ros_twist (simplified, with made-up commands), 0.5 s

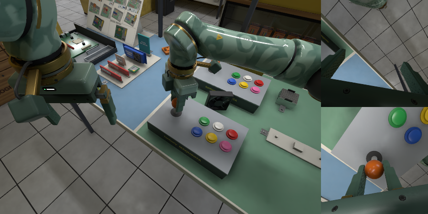R 480 -49 99, 0 0 -100, -95 -30 0, 33. L 350 161 201, 0 0 -100, 0 100 0, 110. Base. Camera 165 1 465, 63 0 -77, 0 -100 0

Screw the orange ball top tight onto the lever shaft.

right_twist: {linear: {x: 0.000, y: 0.000, z: -0.001}, angular: {x: 0.01, y: -0.01, z: 0.78}}
right_gripper: {position: 0.044}
left_twist: {linear: {x: 0.000, y: 0.000, z: 0.000}, angular: {x: 0.00, y: 0.00, z: 0.00}}
left_gripper: {position: 0.110}
cmd_vel: {linear: {x: 0.000, y: 0.000}, angular: {z: -0.002}}
